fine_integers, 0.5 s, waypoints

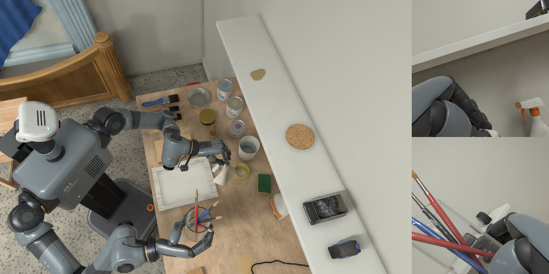R 623 45 1452, 15 99 0, 99 -15 1, 40, tips 17 15 123, 26 73 124, 6 71 124, -15 72 120. L 568 326 1240, 60 10 -79, -54 -68 -50, 0, tips 16 -35 124, 24 -48 124, 6 -47 124, -13 -48 121. Camera 692 -65 2240, -22 39 -89, 86 51 1
62269,4537,145226,-13160,-11370,-13305,4011,1651,1544,12316,2596,7348,12422,560,7062,12394,-1486,7227,12046,56830,32571,123957,-24856,10211,-7807,0,1644,-3476,12408,2358,-4828,12417,560,-4662,12438,-1261,-4763,12128

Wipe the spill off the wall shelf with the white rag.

62204,4548,145327,-13174,-11383,-13302,2532,1912,4218,11874,2500,5594,12025,560,6092,12024,-1488,6668,11898,50405,41417,130391,-24306,8345,-6850,0,2057,-6686,10906,2164,-3009,11549,560,-3892,11930,-1311,-4805,12091
